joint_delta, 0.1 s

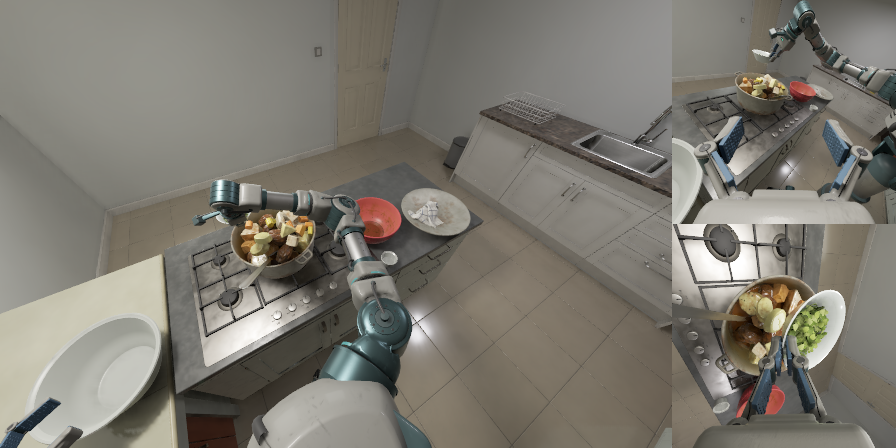R joints 83 48 -63 99 -119 102 -23, 582 -314 425, 42 -20 -88, 80 -38 47, 5. L joints 26 38 5 115 -65 79 -23, 432 182 478, 15 -98 -14, -94 -19 27, 96. Torso joints 561. Base. Head -57 49. Camera 32 -71 993, 36 -55 -75, -84 -55 0

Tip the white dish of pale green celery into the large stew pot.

R502497499505499505505495 L495502507501504501498500 B512486469
